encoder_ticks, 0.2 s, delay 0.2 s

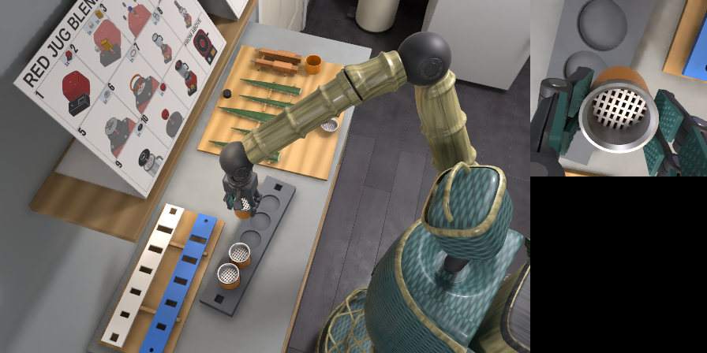R joints 152 3 46 105 -26 -62 129, 594 115 985, -2 -2 -100, 96 28 -2, 56. Torso joints 433. Base. Camera 145 605 2223, 31 -41 -86, -80 -60 0
3775,2087,2573,3237,1755,1348,3515,56,433,0,0,2048

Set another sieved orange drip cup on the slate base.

3792,2046,2608,3278,1781,1392,3565,51,434,0,0,2048
